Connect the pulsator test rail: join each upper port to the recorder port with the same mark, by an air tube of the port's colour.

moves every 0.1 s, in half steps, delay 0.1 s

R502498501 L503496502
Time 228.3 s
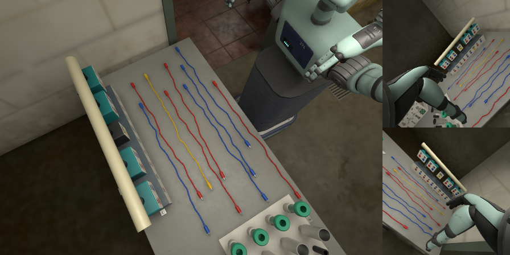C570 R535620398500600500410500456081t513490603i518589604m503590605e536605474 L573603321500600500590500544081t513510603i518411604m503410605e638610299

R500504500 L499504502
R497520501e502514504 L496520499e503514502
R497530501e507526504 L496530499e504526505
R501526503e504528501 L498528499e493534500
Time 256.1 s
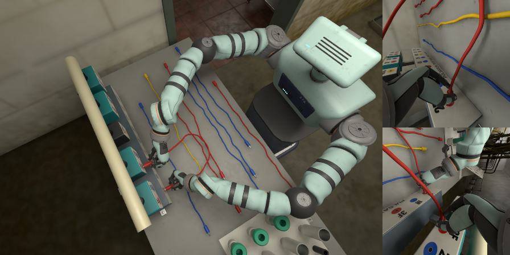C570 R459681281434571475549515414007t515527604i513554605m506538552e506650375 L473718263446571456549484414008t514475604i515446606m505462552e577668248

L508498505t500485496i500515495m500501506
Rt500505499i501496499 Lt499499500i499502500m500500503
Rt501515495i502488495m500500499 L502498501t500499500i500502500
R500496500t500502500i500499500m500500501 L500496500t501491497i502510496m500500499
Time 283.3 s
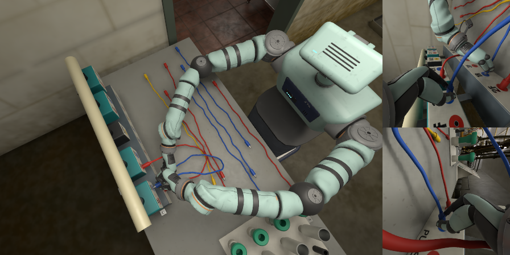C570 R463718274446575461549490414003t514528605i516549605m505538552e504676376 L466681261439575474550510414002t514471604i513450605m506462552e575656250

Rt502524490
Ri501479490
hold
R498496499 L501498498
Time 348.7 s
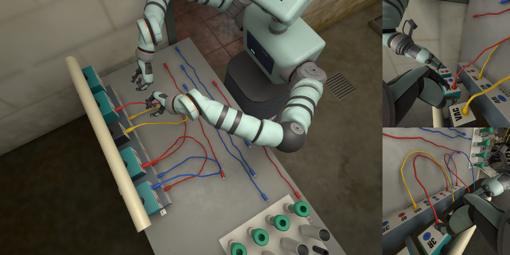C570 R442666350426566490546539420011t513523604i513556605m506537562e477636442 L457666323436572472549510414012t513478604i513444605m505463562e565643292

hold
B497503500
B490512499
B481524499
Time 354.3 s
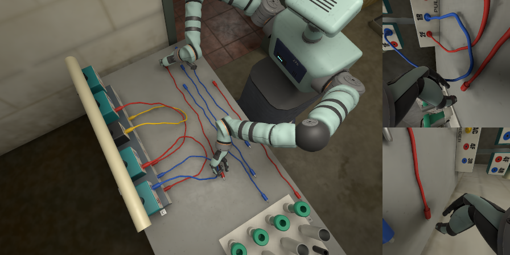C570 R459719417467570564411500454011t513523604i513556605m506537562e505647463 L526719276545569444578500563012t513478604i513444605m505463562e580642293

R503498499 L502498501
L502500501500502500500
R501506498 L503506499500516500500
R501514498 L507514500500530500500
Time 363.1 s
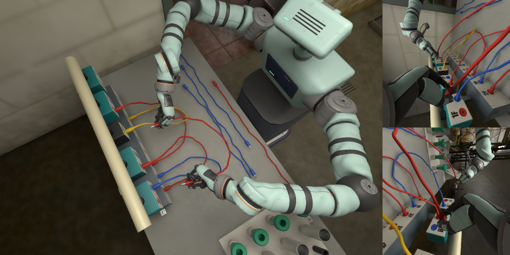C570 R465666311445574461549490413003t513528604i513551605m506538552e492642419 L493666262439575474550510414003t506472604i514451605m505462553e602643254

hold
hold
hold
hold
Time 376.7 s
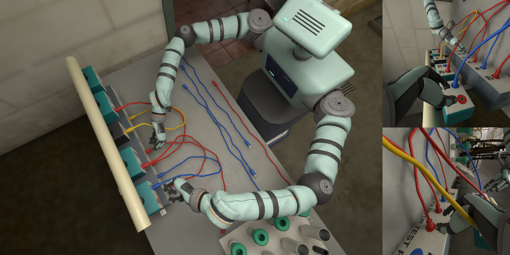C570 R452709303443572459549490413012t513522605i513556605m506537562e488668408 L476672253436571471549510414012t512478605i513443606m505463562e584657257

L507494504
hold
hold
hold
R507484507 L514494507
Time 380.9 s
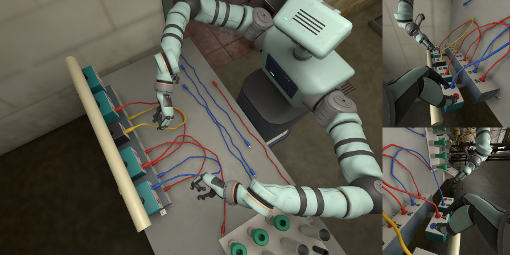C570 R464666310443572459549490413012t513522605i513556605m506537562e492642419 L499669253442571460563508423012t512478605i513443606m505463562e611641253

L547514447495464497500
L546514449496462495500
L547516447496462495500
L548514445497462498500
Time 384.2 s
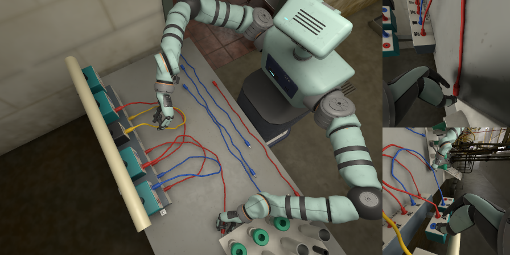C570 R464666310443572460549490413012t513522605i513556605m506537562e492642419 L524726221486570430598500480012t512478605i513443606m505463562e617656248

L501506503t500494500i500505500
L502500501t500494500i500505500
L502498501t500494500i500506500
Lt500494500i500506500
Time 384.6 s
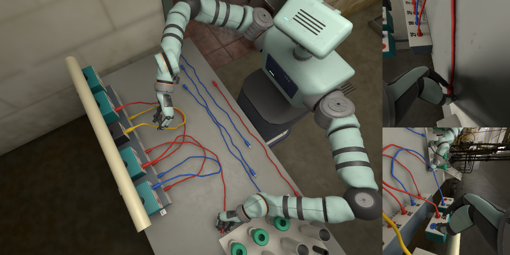C570 R464666310443572460549490413012t513522605i513556605m506537562e492642419 L524729221485570430598500479006t512474605i513446606m505463562e616657248

Lt501495498i501505498
Lt502487495i503513495m500500498
Lt503481492i504520491m500500497
L502494504t502484494i503517493
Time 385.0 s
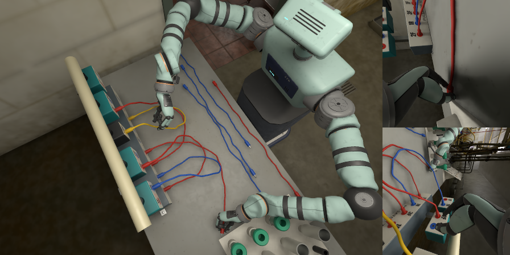C570 R464666310443572460549490413012t513522605i513556605m506537562e492642419 L524729221485570430598500479002t513471604i514448606m505463561e616657248

L503480509t502483493i502519492m500500497
L503462514t502481492i500521491m500500497
L503448517t502487496i500515495
L505446518t502490497i499512496m500500497
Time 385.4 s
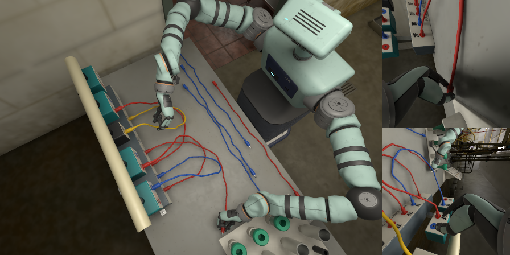C570 R464666310443572460549490413012t513522605i513556605m506537562e492642419 L524723223485570430598500479001t512470604i517449606m505463557e618654248

L504464512t504490497i498512496
Li501512496m500500498
Lm500500498
hold
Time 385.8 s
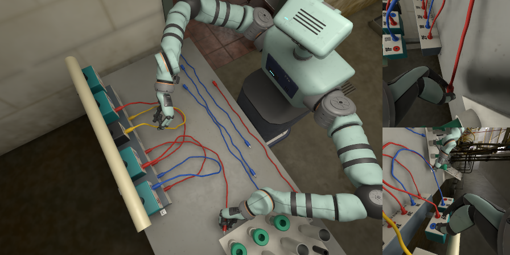C570 R464666311443572459549490413012t513522605i513556605m506537562e492642419 L525718225485570430598500479003t513471605i513449606m505463555e620652249

hold
L501494503t501489496i502511496m500499499
hold
hold
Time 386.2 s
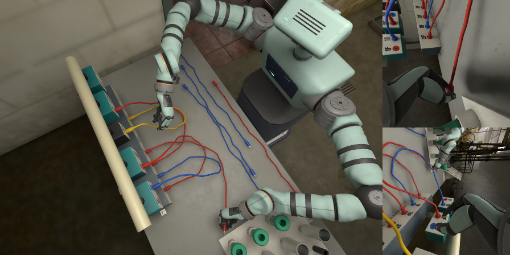C570 R464666310443572460549490413012t513522605i513556605m506537562e492642419 L525718224485570430598500479003t514471605i513449606m506463554e620652249

hold
L500482507500504500500
L497462515500508500500
L494436524498514499500e506468509
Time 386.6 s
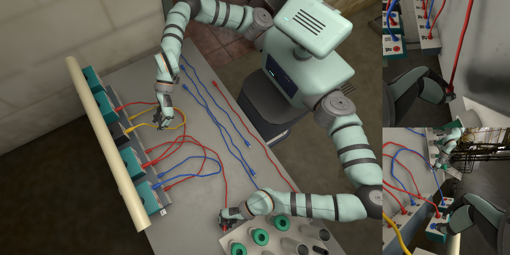C570 R464666310443572460549490413012t513522605i513556605m506537562e492642419 L524716225485570430598500478003t514472604i513449605m506462553e620651249

L489414531498518499500e508458513
L488402537499522497500
L485402538499524497500t500489496
L478408541499524497500t500486495i502513495
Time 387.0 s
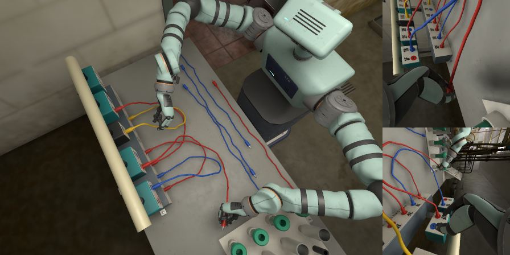C570 R464666310443572460549490413012t513522605i513556605m506537562e492642419 L522700231476570432594498465003t514472604i513449605m506462553e623643251

L472420544499526497500t500488496i502512496m500500499
L460436550498532496500t500489497i502511497
L451448554499534494500
L447454556501534496500t501486496i502514495
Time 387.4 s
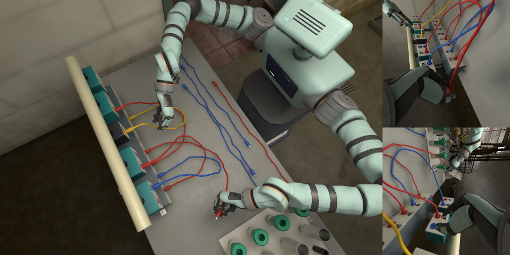C570 R464666310443572460549490413012t513522605i513556605m506537562e492642419 L515683241464570438584496446003t513471604i513449606m506462552e622637254

L447456556499536497500t501484494i502516493
L447456556498536496500t502482493i503519492
L448456554498536496500t503479492i504520491
L449466548499532497500t503478491i503522490e436504511
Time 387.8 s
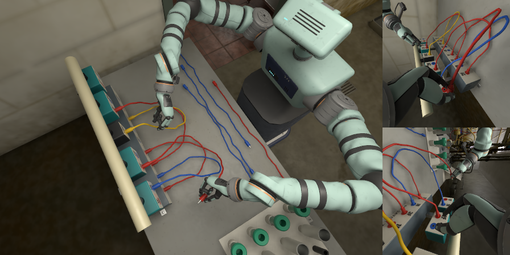C570 R464666310443572460549490413012t513522605i513556605m506537562e492642419 L502673253452571449567492426003t512471604i514449605m506462552e611635255

L450482539499526497500t504477490i502524489e437510512
L455510518498518499500e441518509
L459536497500510500500i504523489
L460540484
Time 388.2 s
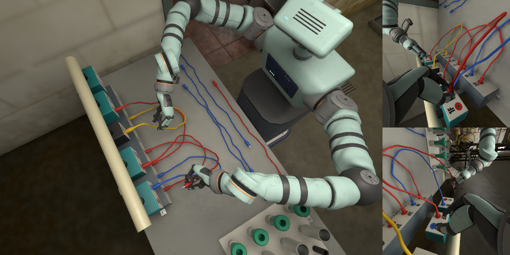C570 R464666311443572460549490413012t513522605i513556605m506537562e492642419 L490671260444572459551490414002t512471604i513450605m506462552e598637258

L463534480
L465524480
L468516484
L478508490
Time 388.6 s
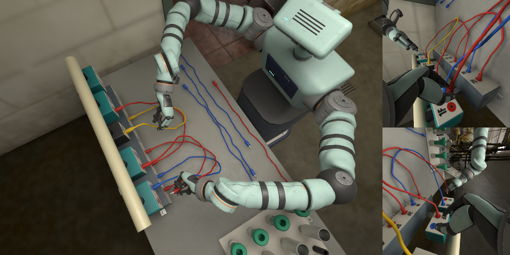C570 R464666310443572460549490413012t513522605i513556605m506537562e492642419 L481679256443572460549491413002t512471604i513450605m506462552e589643259

L489502495
L497500498t503483494i503517493
Lt502490496i502511496
hold
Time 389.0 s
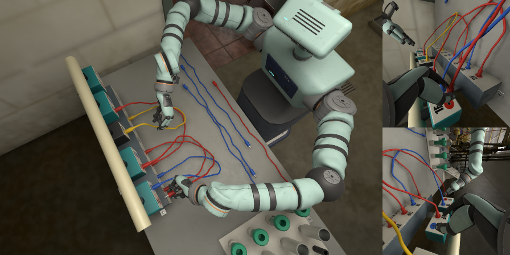C570 R464666311443572459549490413012t513522605i513556605m506537562e492642419 L477681254443572460549491413002t513471604i513450605m506462552e584646260

hold
hold
L494498498
L487502494
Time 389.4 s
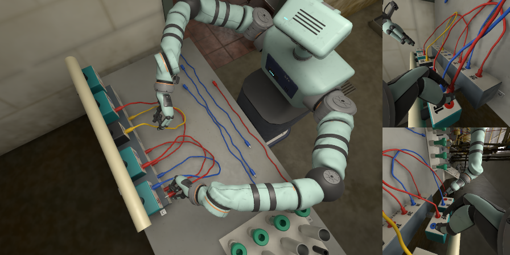C570 R464666311443572459549490413012t513522605i513556605m506537562e492642419 L477681254443572460549491413003t513472604i514450605m506462552e584647260

L486502493e473528509
L487500494
L489498495t502487496i501512496
L492494497t502488497i501511497
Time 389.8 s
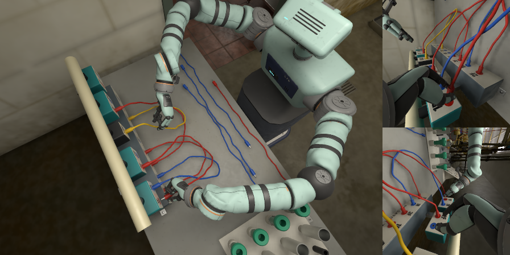C570 R464666310443572460549490413012t513522605i513556605m506537562e492642419 L473682252443572460549491413003t513472604i514450605m506462552e579650262

L496492499
L497490501i502511496
L500492500t501489497i502512496
Lt500487496i502514495
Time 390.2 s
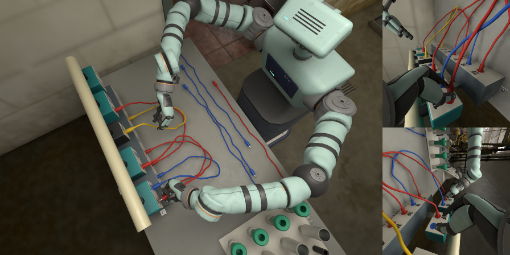C570 R464666311443572459549490413012t513522605i513556605m506537562e492642419 L472681251443572460549491413003t514471604i513449606m506462552e578651263

Lt500484494i503517493
Lt500482493i503519492
Lt501479491i504522490
L499496497t501477490i505524489
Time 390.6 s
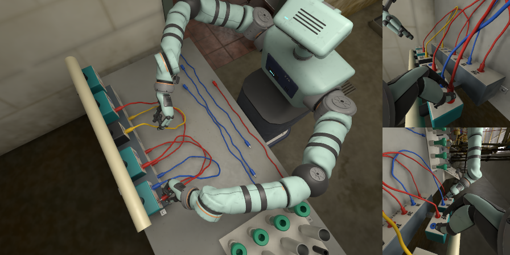C570 R464666311443572459549490413012t513522605i513556605m506537562e492642419 L472681251443572460549491413002t514471604i513449605m506462552e578651263

L494496494
L493496493e478518512
L493496493e476520511
L494500494
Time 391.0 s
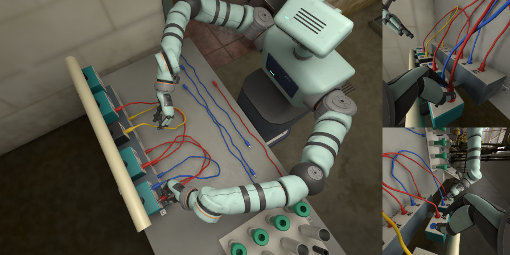C570 R464666311443572459549490413012t513522605i513556605m506537562e492642419 L471680250443572460549491413002t515470604i513449605m506462552e576652264

hold
hold
hold
L497498493t498478490
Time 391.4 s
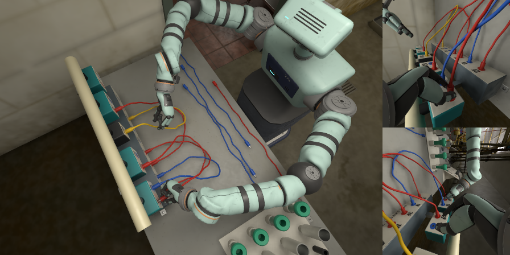C570 R464666311443572459549490413012t513522605i513556605m506537562e492642419 L471680250443572460549491413002t516470604i513449605m506462552e575653264

L495498492
L495498492
hold
hold
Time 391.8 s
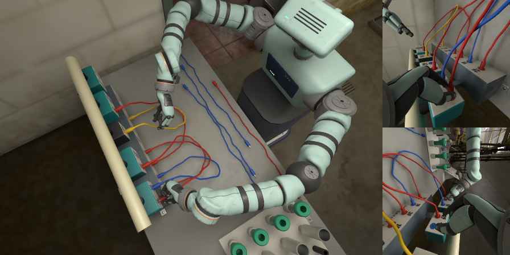C570 R464666311443572459549490413012t513522605i513556605m506537562e492642419 L470680250443572460549491413002t516470604i513449605m506462552e574653264

L499498497t498489496i502513495
L500496500t499500500i500501500
L502494501t500501500i500499500
L503496502t500501500i500498500
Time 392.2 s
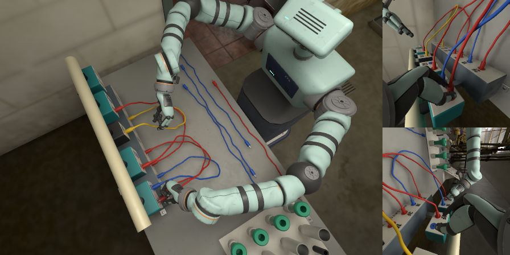C570 R464666310443572460549490413012t513522605i513556605m506537562e492642419 L470680250443572460549491413004t516472604i513448606m506462552e575653264

L513498509t500502500i500498500
L525498516t500502500i500498500
L531498518497500501500t500503500i500498500
L528500516t497498500i500504500m500501510
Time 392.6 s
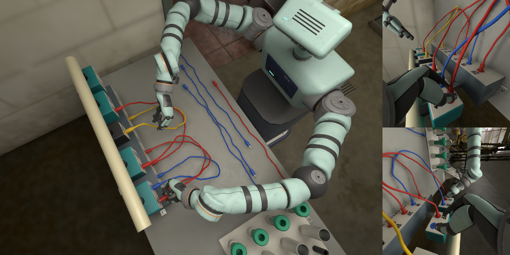C570 R464666310443572459549490413012t513522605i513556605m506537562e492642419 L473681252443572459549490414007t516474604i513446606m506462552e579652262

L517500511t497496499i500506499
L508498505t499488497i502513496m500501507
L503496502t499498500i500503500m500500504
L501496503t500495499i501507498m500500501
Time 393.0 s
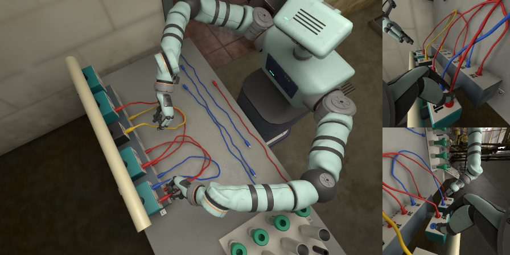C570 R464666311443572460549490413012t513522605i513556605m506537562e492642419 L476681253443571459550490414000t513469603i514452604m506464561e583651259

L499496502t501487495i503515494m500500498
L497496498t502478490i504522489
L495496497t501480491i503520490
L493496496i503521490m500500497
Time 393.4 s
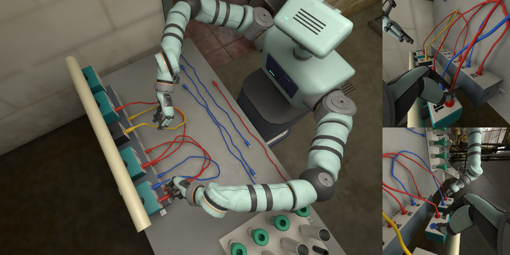C570 R464666311443572459549490413012t513522605i513556605m506537562e492642419 L475681253443572459549490414000t515468603i515453605m506464560e582651260

L491498492
L488498490m500500497
L483500489t501480491m500500497
L483502486i504522489
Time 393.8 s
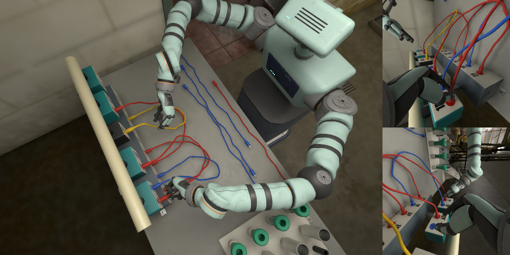C570 R465666311443571459549490414012t513522605i513556605m506537562e492642419 L475680253443572459549490413000t514468603i514453605m506464557e580652261

L482504484m500500497
R497502498 L482504484
L484504487t501480491m500499498
L489502488
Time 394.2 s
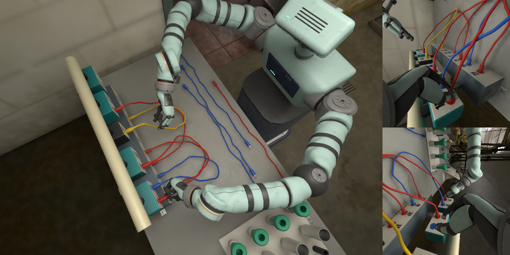C570 R465666311443572459549490413012t513522605i513556605m506537562e492642418 L474680252443572460549490413000t515468603i515453605m506463553e578653262

hold
hold
L487502484
L485504483
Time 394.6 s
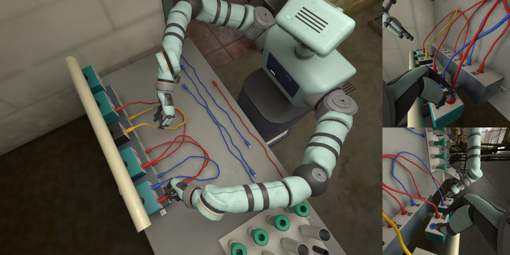C570 R465666311443571459549490413012t513522605i513556605m506537562e492642418 L473680252443572460549490413000t516467603i515453605m506463553e578653262

hold
L487504487t499481492
L496504495t498487495i501515493m500500502
L507502504t497500499i499502498m500501506
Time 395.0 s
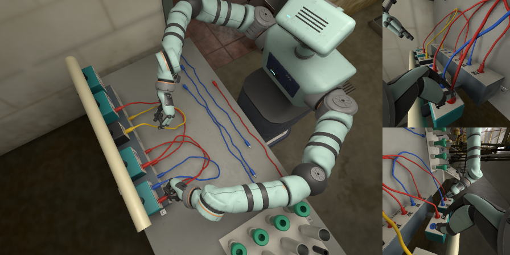C570 R465666311443572459549490413012t513522605i513556605m506537562e492643418 L473680252443572460549490413000t516468603i515453605m506463553e578653262

L510502507t496509501i498492500m500502507
L510500507t497510501i498490501m500500505e509492497
L510492507t498510501i498490501m500500502
L510484507t499505501i499495501m500500502
